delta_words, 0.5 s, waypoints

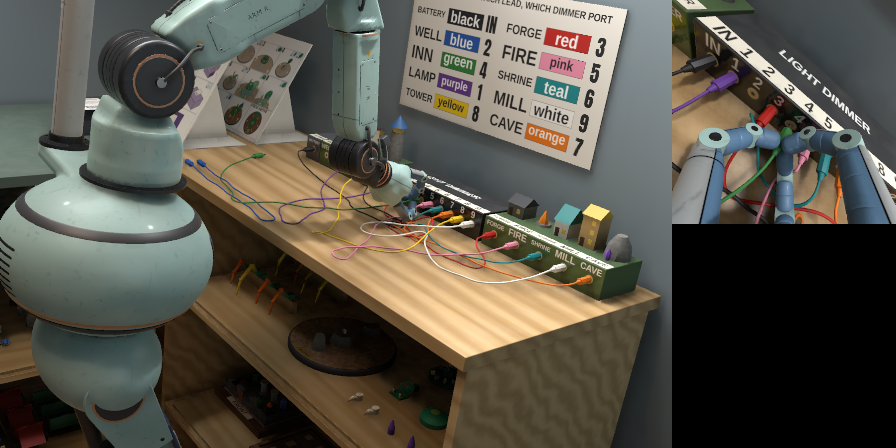R 223 504 1583, 58 50 65, 77 -5 -64, 7, tips 0 -13 133, 6 3 129, -12 8 133. Base. Camera 539, 4 34 94, 99 -11 0

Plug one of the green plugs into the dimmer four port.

R right 1 away 1 tipright 1 close 7t500507496i496498497m510493493 B499500500
